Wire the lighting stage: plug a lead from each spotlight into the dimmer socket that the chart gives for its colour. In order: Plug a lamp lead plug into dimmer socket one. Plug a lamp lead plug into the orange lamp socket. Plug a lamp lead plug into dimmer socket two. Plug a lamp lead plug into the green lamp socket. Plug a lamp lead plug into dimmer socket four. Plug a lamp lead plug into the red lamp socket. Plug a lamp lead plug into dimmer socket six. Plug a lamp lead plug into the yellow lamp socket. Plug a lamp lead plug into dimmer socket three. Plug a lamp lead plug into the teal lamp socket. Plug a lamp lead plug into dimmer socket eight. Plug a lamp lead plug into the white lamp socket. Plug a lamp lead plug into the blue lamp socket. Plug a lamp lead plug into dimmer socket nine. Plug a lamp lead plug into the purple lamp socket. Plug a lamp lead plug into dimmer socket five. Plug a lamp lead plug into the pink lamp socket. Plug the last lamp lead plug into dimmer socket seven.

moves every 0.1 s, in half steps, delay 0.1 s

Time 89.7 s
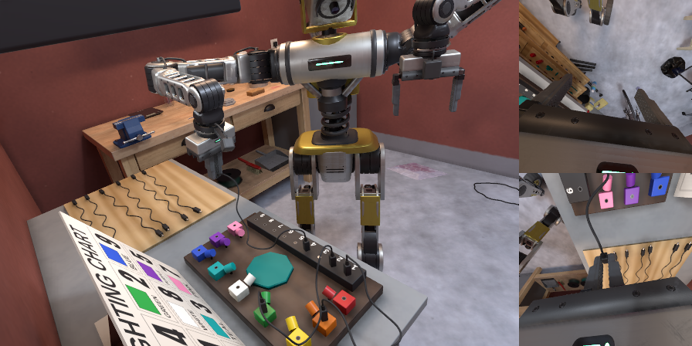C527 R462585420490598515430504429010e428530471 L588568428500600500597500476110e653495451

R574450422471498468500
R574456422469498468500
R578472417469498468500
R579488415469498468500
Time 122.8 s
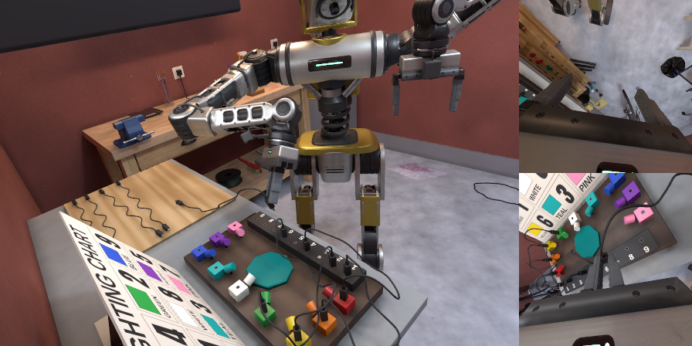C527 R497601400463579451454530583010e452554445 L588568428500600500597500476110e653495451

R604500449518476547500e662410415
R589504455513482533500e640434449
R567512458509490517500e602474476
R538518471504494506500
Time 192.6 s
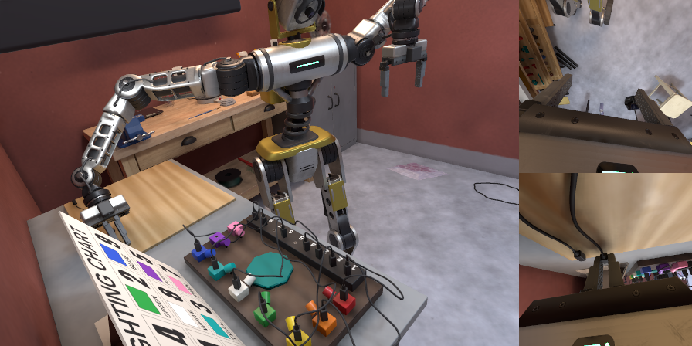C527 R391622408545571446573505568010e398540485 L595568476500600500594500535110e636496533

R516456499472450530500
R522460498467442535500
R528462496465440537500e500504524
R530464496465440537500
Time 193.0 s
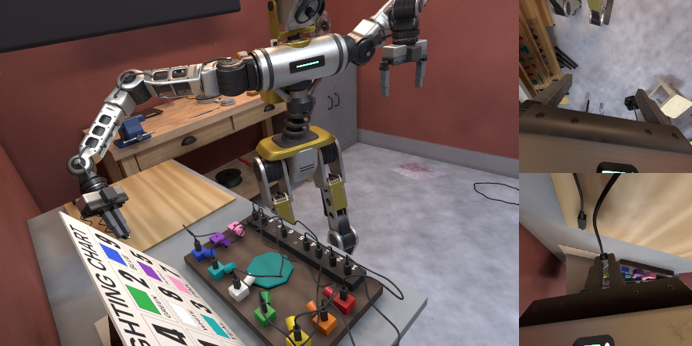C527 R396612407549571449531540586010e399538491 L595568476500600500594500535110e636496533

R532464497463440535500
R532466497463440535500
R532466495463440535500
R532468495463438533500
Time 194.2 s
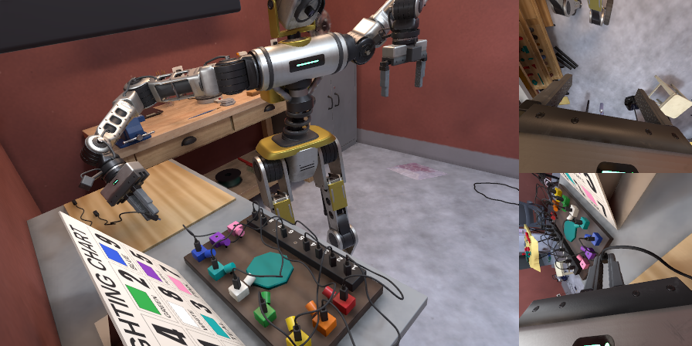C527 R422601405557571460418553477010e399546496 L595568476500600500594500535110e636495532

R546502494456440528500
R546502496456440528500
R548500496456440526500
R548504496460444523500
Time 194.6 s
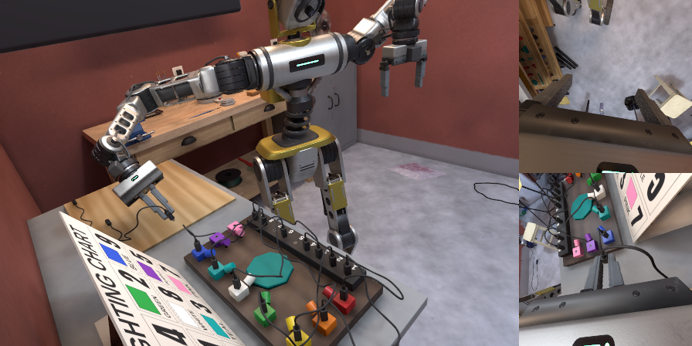C527 R431601404560571463429525434010e399549495 L595568476500600500594500535110e636495533

R548510492467456517500
R543516490477470512500e501516484
R531516491487484507500e501512486
R520514494
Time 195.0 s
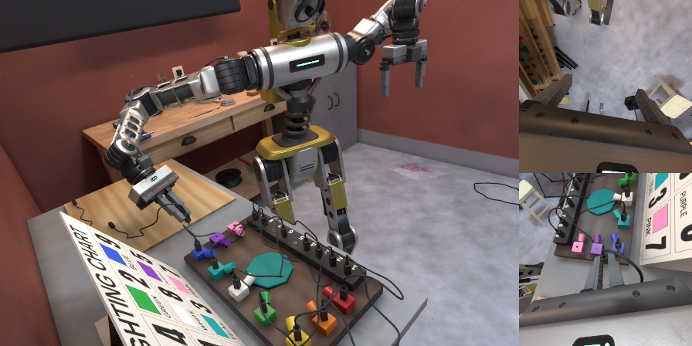C527 R440603402562570465450501413010e399551492 L595568476500600500594500535110e636495533

hold
R502502500
R500500500500500500500
hold
R502500500
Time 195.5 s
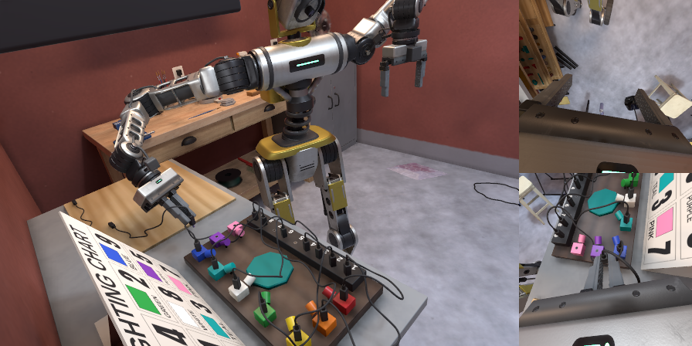C527 R442605401562570465451500413010e399552491 L595568476500600500594500535110e636495533

R514502499
R528506500
R542508501
R546512500
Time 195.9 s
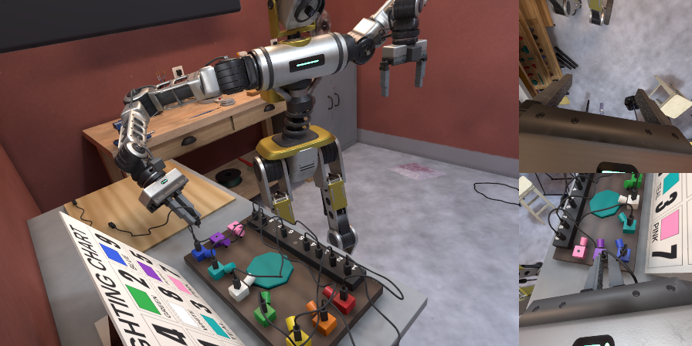C527 R446606401562570465451500413010e399551490 L595568476500600500594500535110e636495533

R540522501
R528530502500502500500
R514528501
R506522500
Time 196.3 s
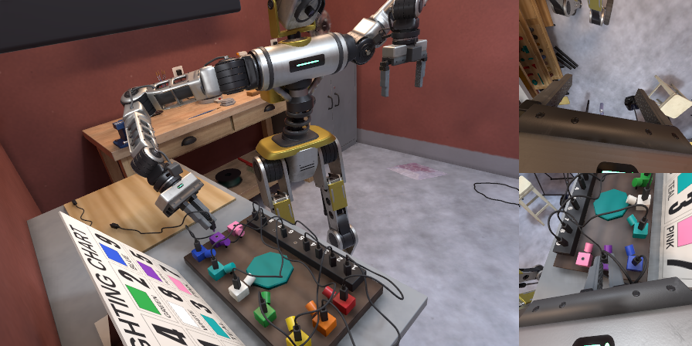C527 R454611401562570465450500413010e399550486 L595568476500600500594500535110e636495533

R500520500
R500520500
R500520500
R500524500
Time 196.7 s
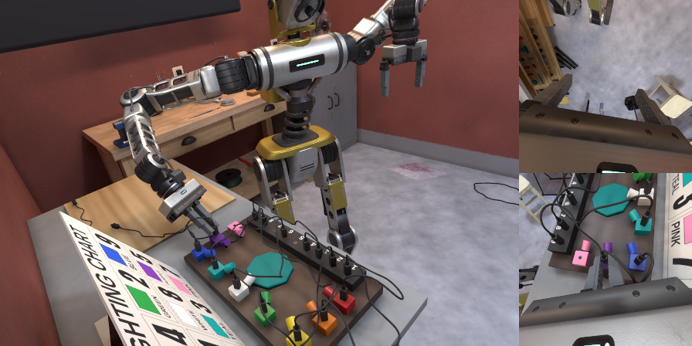C527 R454615401562570464450500413010e399550485 L595568476500600500594500535110e636495533

R500526500502500502500
R500526500
R500520500
hold
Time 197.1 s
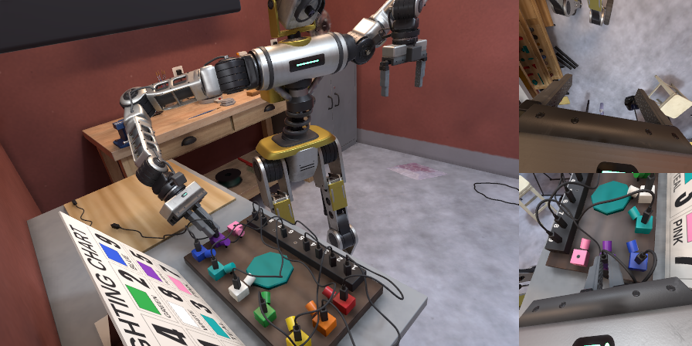C527 R454616401562570464450499413010e399550484 L595568476500600500594500535110e636495533

hold
R500508500
R500500500
R500498500
hold
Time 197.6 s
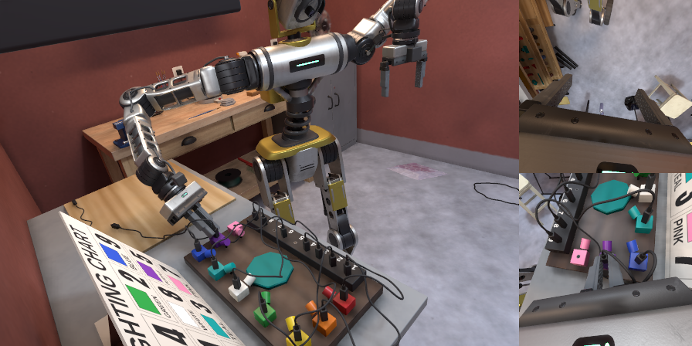C527 R454616401561571465450500413010e399550484 L595568476500600500594500535110e636495533

hold
hold
R498498500500500500511
hold
hold
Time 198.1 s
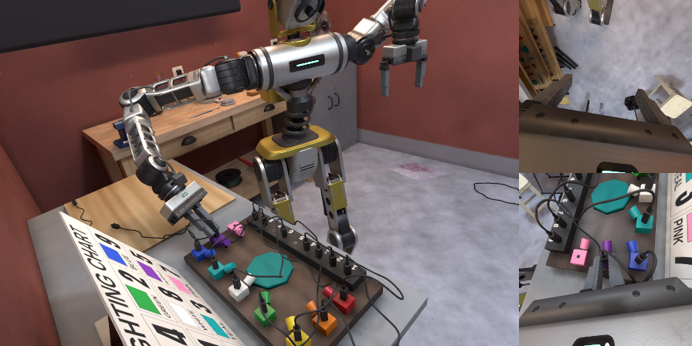C527 R454616401561571465450500413021e399549483 L595568476500600500594500535110e636495533

hold
R498496502
R496490504
R489478507
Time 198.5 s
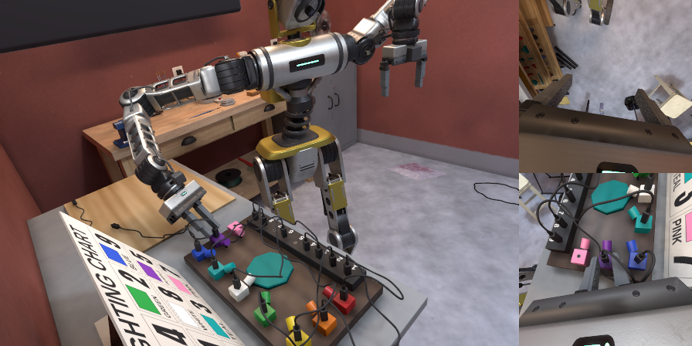C527 R454615402561571465450500413021e399549484 L595568476500600500594500535110e636495533

R479460512502500502500
R471436516505500508500
R469416519509500515500e500488528
R462418521514500525500
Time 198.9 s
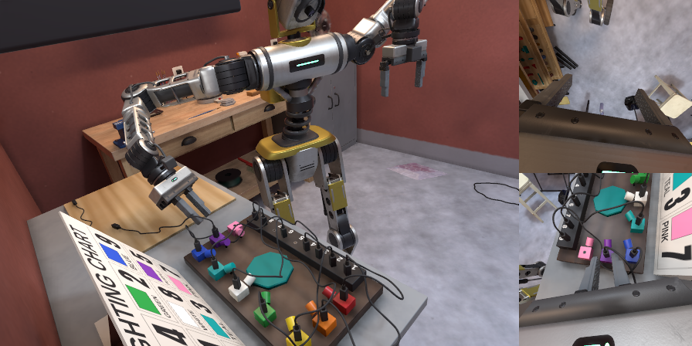C527 R449604404558574466450500413021e399548490 L595568476500600500594500535110e636495533

R450434526521500532500
R437464535525500538500
R421500542525500540500
R410524547523500540506
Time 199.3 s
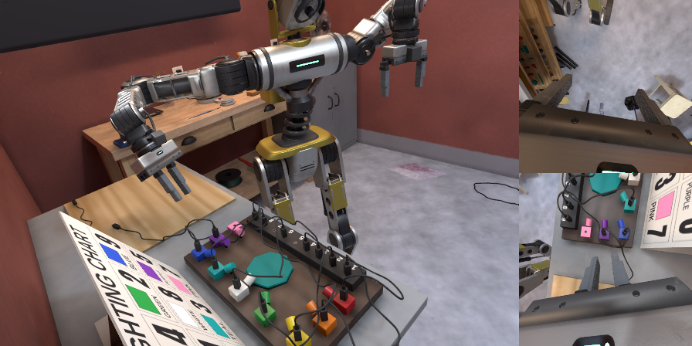C527 R434593413534592481450501414021e399542493 L595568476500600500594500535110e636495533

R404536550523502540500e501484512
R402538552525502542500e501486508
R402536554525500542500
R400536554523500540500
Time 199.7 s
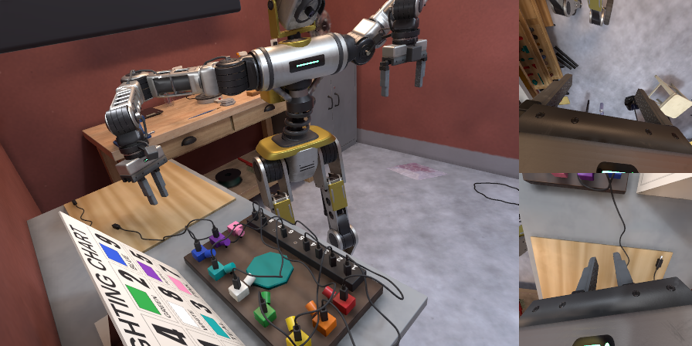C527 R413601424504600499449501414027e399538495 L595568476500600500594500535110e636495533

R400536554523502540500
R402534554523502542500e501484492
R402532552523500542500
R406532550523500538500
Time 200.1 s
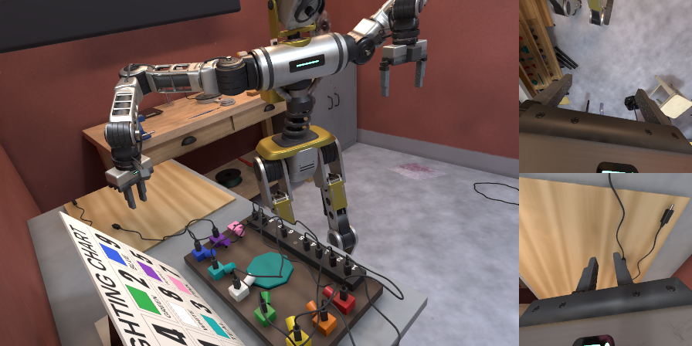C527 R392609436474595516448501415027e399533495 L595568476500600500594500535110e636495533

R410530549521502534500
R425526540514500527500
R450518526507500517500e500500496
R473510514505500510500
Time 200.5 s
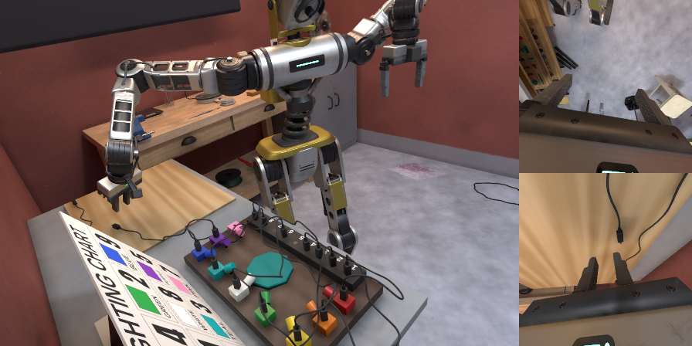C527 R376614445456586527447500415027e399531492 L595568476500600500594500535110e636495533

R489504507
hold
hold
hold
R499506492502500504500
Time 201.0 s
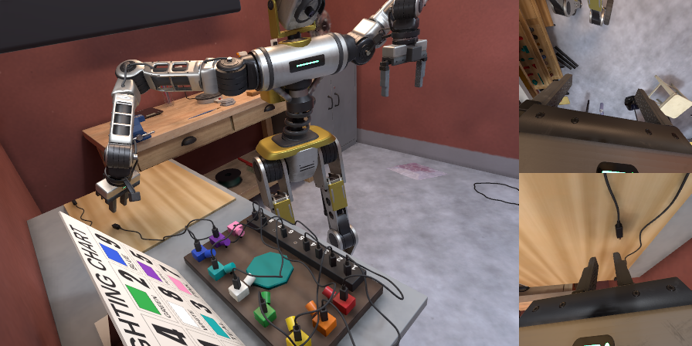C527 R374615446455585528447500415027e399531492 L595568476500600500594500535110e636495533

R495512482507500511500
R492520471512500519500
R489526463514500523500
R491530469512498519500
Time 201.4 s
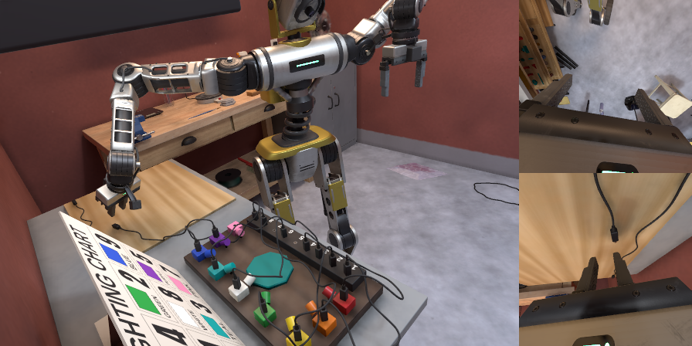C527 R373617442448579532447500415027e399533484 L595568476500600500594500535110e636495533

R494532480507498513500
R497528492503500508500
R500524498
R500514500
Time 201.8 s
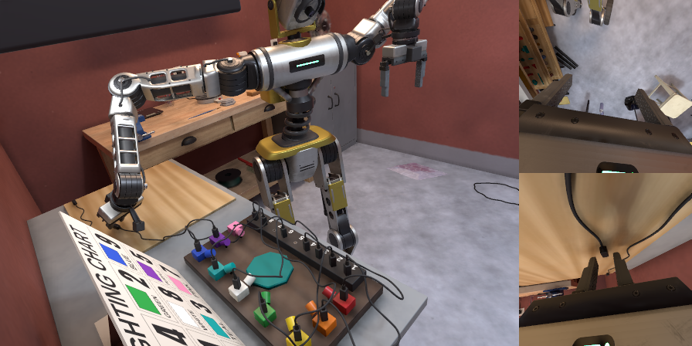C527 R372624437440571537447500415027e400537471 L595568476500600500594500535110e636495533

R500506500
R500502500
hold
R500500500500500500472
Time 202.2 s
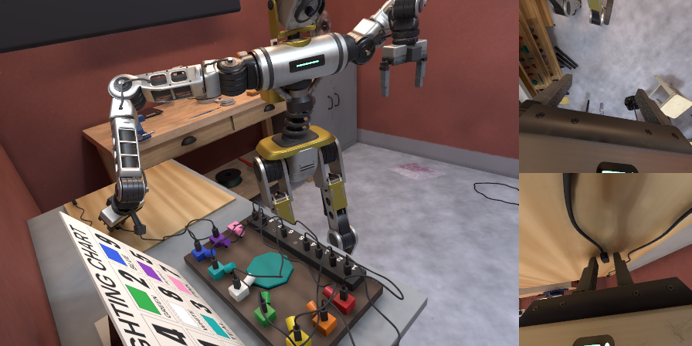C527 R372626437440571537447500415027e400538470 L595568476500600500594500535110e636495533

hold
hold
hold
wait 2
R502484500
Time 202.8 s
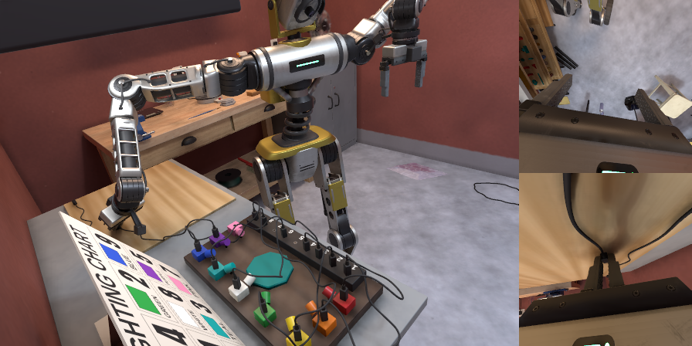C527 R372626437440571537447500415010e400538470 L595568476500600500594500535110e636495533

R506462498496500500500
R522438494484504505500
R541420489469508511500e493482561
R565418481451514512500e494490571
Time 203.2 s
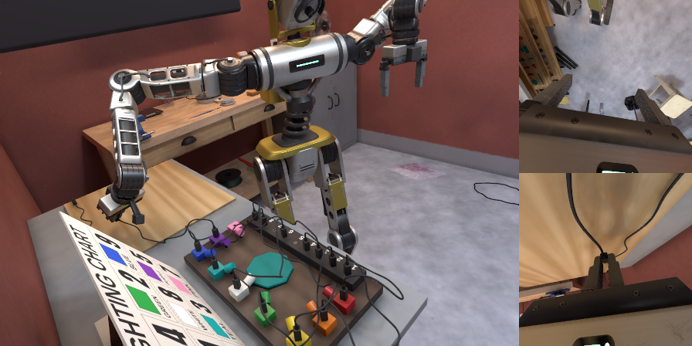C527 R375616436439572532446491416010e399535476 L595568476500600500594500535110e636495533

R582424475439522509500
R596438472434526505500
R606450471434528501500
R612460469437530495500e499522492
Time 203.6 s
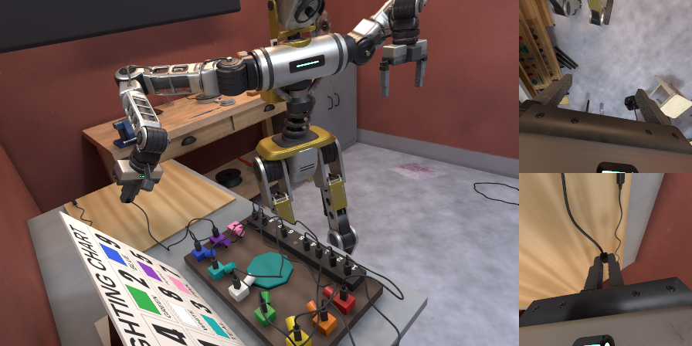C527 R397599430437578504434450444010e399535489 L595568476500600500594500535110e636495533

R614464469443532491500e498528470
R616466469447534486500e502526446
R616468469447534484500e506520427
R616472469449534484500
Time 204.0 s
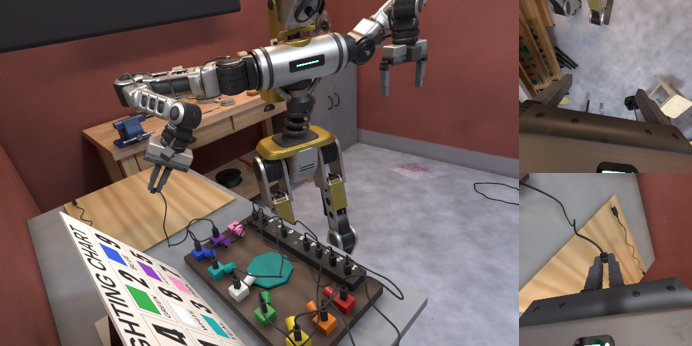C527 R418592424442580487422441480010e399539483 L595568476500600500594500535110e636495533

R618480466450534482500
R618492464454536482500
R616500469458536481500
R606504473463532483500e565492380 Le500502500
